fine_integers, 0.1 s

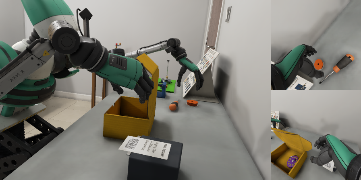R 579 -219 197, -1 65 -76, 98 17 13, 39, tips 15 20 124, 21 75 125, 4 74 125, -13 75 122, -27 77 109. L 725 337 103, 1 0 -100, -96 29 -1, 78, tips 15 -1 125, 21 -93 126, 4 -94 125, -12 -94 121, -27 -93 108. Base. Camera 714 -755 344, -22 94 -26, 97 24 8
57897,-21858,19714,-16289,-20208,-7292,3926,1452,1998,12414,2108,7455,12517,376,7394,12515,-1293,7490,12186,-2705,7659,10938,72509,33726,10337,-18727,25184,-73,7807,1506,-60,12457,2110,-9344,12564,363,-9389,12538,-1226,-9431,12148,-2700,-9326,10760,0,0,0

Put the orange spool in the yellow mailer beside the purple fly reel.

57884,-21861,19714,-16278,-20206,-7293,3948,1465,1974,12416,2105,7402,12514,379,7379,12511,-1291,7509,12190,-2713,7614,10937,74811,35407,8481,-18642,25218,-52,7849,1521,-5,12453,2119,-9335,12563,360,-9404,12538,-1230,-9410,12150,-2758,-9523,10728,2,-4,3
